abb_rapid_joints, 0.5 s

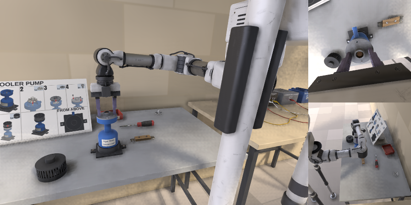R joints 8 91 -85 106 -87 94 -79, 588 344 182, 0 0 -100, -5 -100 0, 50. Torso joints 686. Base. Camera -93 407 441, 88 -36 -31, -36 -93 4
MoveAbsJ [8.1,91.2,-85.3,105.5,-87.4,94.3,-79.4], vmax, fine, tool0;
g_MoveTo 50.3;
Set_torso [686.2];
Set_base [0.0,0.0,0.0];

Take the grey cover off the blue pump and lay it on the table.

MoveAbsJ [8.1,91.1,-85.2,105.6,-87.4,94.3,-79.4], vmax, fine, tool0;
g_MoveTo 10.3;
Set_base [-0.1,0.0,0.0];
